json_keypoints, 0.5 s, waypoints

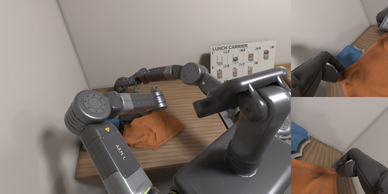R 752 -34 59, 28 25 -93, 69 62 37, 0, tips 13 40 125, 23 45 124, 6 52 126, -10 43 56, -22 42 51. L 487 64 122, 17 18 -97, -67 -70 -25, 0, tips 13 -35 125, 25 -47 125, 7 -50 126, -10 -43 56, -22 -41 51. Base. Camera 13 264 764, 60 -40 -69, -59 -80 -4
{"right": {"points": [718.9, -64.2, 170.5, 745.3, -40.6, 55.4, 759.1, -28.2, 62.9], "thumb": [13.1, 40.1, 125.0], "index": [23.3, 45.2, 124.0], "middle": [6.3, 52.3, 125.8], "ring": [-9.8, 42.8, 55.6], "little": [-21.7, 41.9, 51.0]}, "left": {"points": [467.3, 42.6, 238.4, 480.7, 57.4, 119.6, 494.2, 71.3, 124.6], "thumb": [13.4, -35.5, 124.9], "index": [24.6, -46.8, 124.6], "middle": [7.0, -49.7, 126.5], "ring": [-9.8, -42.6, 55.8], "little": [-22.0, -41.5, 50.7]}, "base": [0.0, 0.0, 0.000]}

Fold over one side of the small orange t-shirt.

{"right": {"points": [717.8, -73.2, 167.1, 738.6, -54.1, 50.0, 752.7, -41.4, 56.3], "thumb": [21.6, 85.9, 97.4], "index": [17.0, 27.8, 113.8], "middle": [3.6, 30.2, 111.5], "ring": [-9.9, 43.0, 55.3], "little": [-21.2, 41.4, 51.5]}, "left": {"points": [458.3, 11.7, 217.2, 463.9, 19.4, 97.1, 476.7, 34.4, 100.3], "thumb": [17.3, -58.8, 116.1], "index": [20.7, -38.4, 121.3], "middle": [4.8, -37.3, 119.4], "ring": [-9.9, -42.8, 55.6], "little": [-21.7, -41.5, 50.6]}}
